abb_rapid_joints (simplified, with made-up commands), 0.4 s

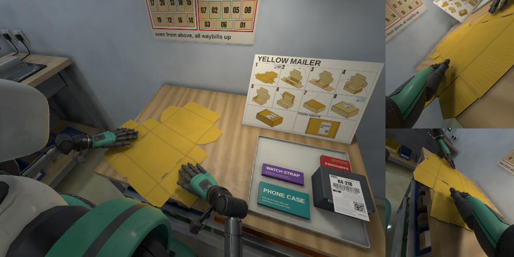R joints -25 32 15 135 72 -63 -49, 337 -193 755, 13 20 -97, 54 81 24, 28, tips 55 104 74, 26 140 101, 5 153 102, -17 145 98, -40 121 88. L joints -16 37 6 132 50 -52 -18, 414 208 756, 20 -13 -97, -80 55 -24, 28, tips 56 -104 74, 26 -140 101, 4 -153 102, -17 -145 97, -40 -122 85. Torso joints 189. Base. Camera 102 -326 1392, 61 30 -73, 35 -93 -9
T_ROB_R: MoveAbsJ [-24.9,32.4,14.9,135.4,71.5,-63.1,-48.7], v10, fine, tool0;
T_ROB_R: g_MoveTo 27.6;
T_ROB_R: Set_thumb [55.2,104.2,74.1];
T_ROB_R: Set_index [26.2,140.5,100.8];
T_ROB_R: Set_middle [4.8,153.2,101.6];
T_ROB_R: Set_ring [-17.2,145.0,97.7];
T_ROB_R: Set_little [-39.6,120.5,88.3];
T_ROB_L: MoveAbsJ [-15.7,36.7,6.3,132.1,49.9,-51.8,-18.1], v10, fine, tool0;
T_ROB_L: g_MoveTo 27.5;
T_ROB_L: Set_thumb [55.6,-104.2,74.0];
T_ROB_L: Set_index [26.2,-140.3,100.9];
T_ROB_L: Set_middle [3.8,-153.1,102.2];
T_ROB_L: Set_ring [-17.4,-144.6,97.5];
T_ROB_L: Set_little [-39.8,-122.5,85.0];
Set_torso [189.4];
Set_base [0.0,0.0,0.0];

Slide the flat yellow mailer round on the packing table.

T_ROB_R: MoveAbsJ [-24.9,32.3,14.7,135.2,71.5,-62.8,-49.0], v10, fine, tool0;
T_ROB_R: g_MoveTo 27.2;
T_ROB_R: Set_thumb [55.2,104.2,74.0];
T_ROB_R: Set_index [26.8,143.0,97.3];
T_ROB_R: Set_ring [-17.2,145.1,97.6];
T_ROB_R: Set_little [-40.1,122.7,85.2];
T_ROB_L: MoveAbsJ [-15.8,36.5,6.1,131.8,49.7,-51.4,-18.3], v10, fine, tool0;
T_ROB_L: g_MoveTo 27.1;
T_ROB_L: Set_thumb [55.4,-104.3,73.9];
T_ROB_L: Set_index [26.9,-143.0,97.4];
T_ROB_L: Set_middle [3.9,-153.2,102.1];
T_ROB_L: Set_ring [-17.3,-144.5,97.5];
T_ROB_L: Set_little [-40.1,-122.8,85.0];
Set_base [0.0,0.2,0.0];
